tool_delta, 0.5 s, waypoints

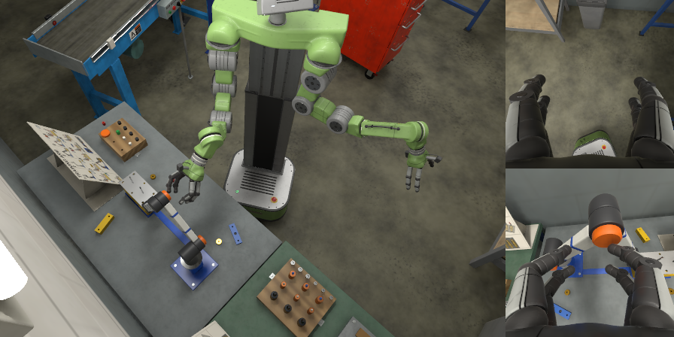R -237 1165 563, -49 64 -60, -72 9 69, 53, tips 18 -34 147, 18 35 146, -18 33 146, -18 -33 146. L 765 1244 713, 42 87 -27, -61 5 -79, 126, tips 18 74 147, 18 -74 147, -18 -74 147, -18 74 147. Base. Camera 1505, 3 86 51, 100 -4 0

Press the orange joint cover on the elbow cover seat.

R505494507500500500499t500500500i500500500m500500500r500500500 L500500500i500500500m500500500 B500500500
